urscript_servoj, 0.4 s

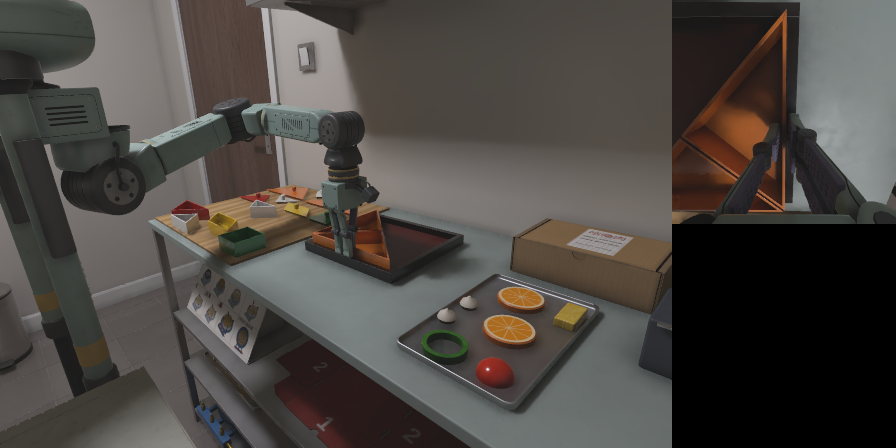R joints -14 104 89 110 77 86 -2, 570 -314 44, 0 0 -100, -100 8 0, 10. Torso joints 618. Base. Camera -12 -836 369, 68 65 -33, 67 -74 -6
servoj([-0.2357, 1.8179, 1.5502, 1.9190, 1.3354, 1.5067, -0.0289])
rq_move(233)
set_torso([0.618])
set_base([0.000, 0.000, 0.0000])

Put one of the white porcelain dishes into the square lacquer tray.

servoj([-0.2355, 1.8229, 1.5439, 1.9164, 1.3280, 1.5127, -0.0276])
rq_move(221)
set_base([0.000, 0.000, -0.0001])
